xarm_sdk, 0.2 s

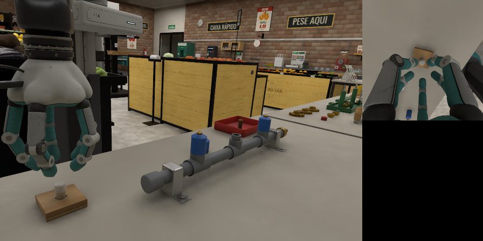R 551 -483 80, 0 0 -100, -55 84 0, 42, tips 0 -29 146, 27 -9 147, 17 23 147, -17 23 147, -28 -9 147. Camera 874 -692 243, -46 85 -26, 87 49 6
arm.set_servo_cartesian([551.4, -483.3, 80.3, -179.9, 0.1, -146.7])
arm.set_gripper_position(223)
arm.move_thumb(0.0, -29.2, 146.4)
arm.move_index(27.1, -8.9, 146.8)
arm.move_middle(16.7, 22.8, 146.9)
arm.move_ring(-17.1, 23.3, 146.7)
arm.move_little(-27.8, -8.9, 146.8)

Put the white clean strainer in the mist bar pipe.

arm.set_servo_cartesian([552.4, -481.4, 79.9, -180.0, 0.1, -146.7])
arm.set_gripper_position(225)
arm.move_thumb(0.0, -29.4, 146.7)
arm.move_index(26.8, -8.5, 146.1)
arm.move_middle(16.9, 23.1, 147.1)
arm.move_ring(-17.2, 23.4, 146.7)
arm.move_little(-27.8, -8.9, 147.3)
